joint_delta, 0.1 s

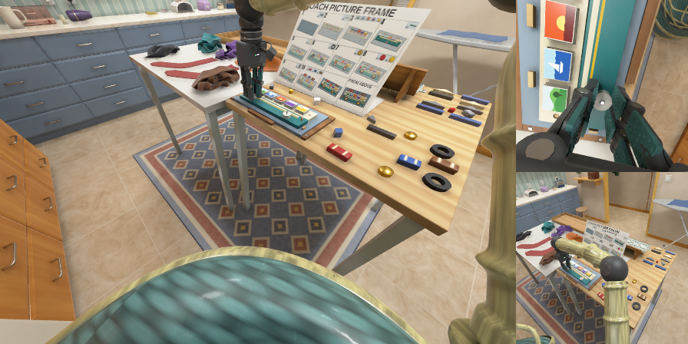R joints 132 -6 63 74 -40 -79 5, 676 285 871, 0 0 -100, -86 50 0, 21. Torso joints 286. Base. Camera 110 30 1135, 62 25 -74, 38 -92 0

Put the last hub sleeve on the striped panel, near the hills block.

R500500499501500501500479 B500500500
